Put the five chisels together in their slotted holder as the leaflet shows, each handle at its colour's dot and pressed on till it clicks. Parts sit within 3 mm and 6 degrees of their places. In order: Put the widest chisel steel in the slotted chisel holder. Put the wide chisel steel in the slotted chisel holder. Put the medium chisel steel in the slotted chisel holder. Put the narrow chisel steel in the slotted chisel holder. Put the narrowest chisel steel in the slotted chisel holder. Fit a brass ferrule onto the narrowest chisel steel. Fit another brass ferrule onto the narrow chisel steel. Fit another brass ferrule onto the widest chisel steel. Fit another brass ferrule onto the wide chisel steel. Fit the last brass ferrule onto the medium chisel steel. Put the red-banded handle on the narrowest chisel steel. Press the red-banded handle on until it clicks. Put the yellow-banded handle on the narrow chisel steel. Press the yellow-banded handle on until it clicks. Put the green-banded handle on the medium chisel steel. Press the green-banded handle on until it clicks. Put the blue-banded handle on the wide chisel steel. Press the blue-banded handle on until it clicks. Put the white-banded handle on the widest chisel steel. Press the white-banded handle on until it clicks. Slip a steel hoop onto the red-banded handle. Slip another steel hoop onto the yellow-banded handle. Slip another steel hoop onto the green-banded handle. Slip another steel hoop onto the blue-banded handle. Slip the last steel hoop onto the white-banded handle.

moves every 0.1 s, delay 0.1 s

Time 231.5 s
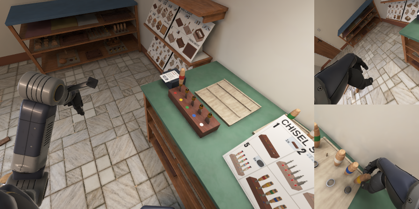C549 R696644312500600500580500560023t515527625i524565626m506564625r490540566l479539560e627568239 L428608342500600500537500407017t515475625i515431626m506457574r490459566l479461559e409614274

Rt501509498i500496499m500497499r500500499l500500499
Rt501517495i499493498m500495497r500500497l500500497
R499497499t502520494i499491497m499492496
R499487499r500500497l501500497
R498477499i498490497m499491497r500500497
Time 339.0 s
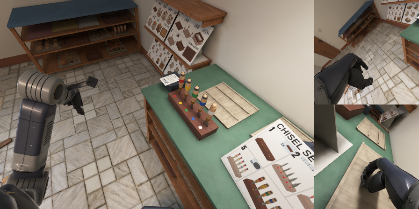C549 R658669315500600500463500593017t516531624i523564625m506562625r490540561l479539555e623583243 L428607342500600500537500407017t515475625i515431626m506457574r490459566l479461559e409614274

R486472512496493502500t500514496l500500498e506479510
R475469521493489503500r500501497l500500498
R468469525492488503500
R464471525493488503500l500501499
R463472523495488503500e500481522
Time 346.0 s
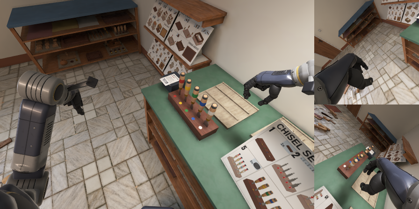C549 R590598343498600501434498575033t515523624i524571625m506571625r490541566l479539559e626540250 L428607342500600500537500407017t515475625i515431626m506457574r490459566l479461559e410614274

R499499499
hold
hold
hold
hold
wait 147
done
